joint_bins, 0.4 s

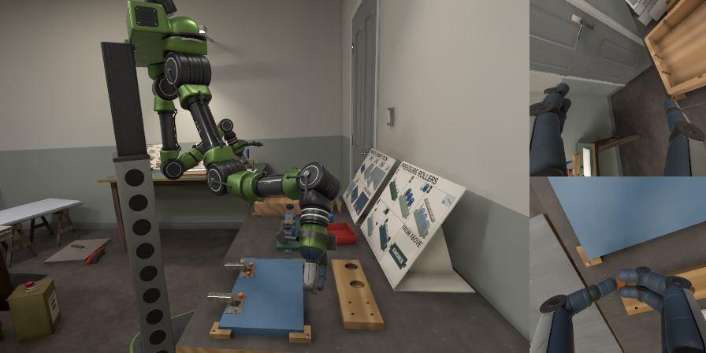R joints 73 21 79 -36 -82 -116, 178 -764 74, -1 -1 -100, 74 67 -1, 0, tips 0 -9 129, 12 8 130, -12 8 130. L joints 1 -8 137 11 -108 16, 512 205 245, 86 1 -51, -49 -28 -83, 126, tips 0 75 145, 12 -74 147, -12 -74 147. Torso joints 686. Base. Camera -157 -1220 443, 44 88 -20, 89 -46 -5

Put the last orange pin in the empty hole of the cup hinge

154 99 167 123 107 140 0 128 128 128 128 128 128 128 128 128 128 128 128 128 128 128 255 128 128 128 128 128 128 128 128 128 128 128 128 128
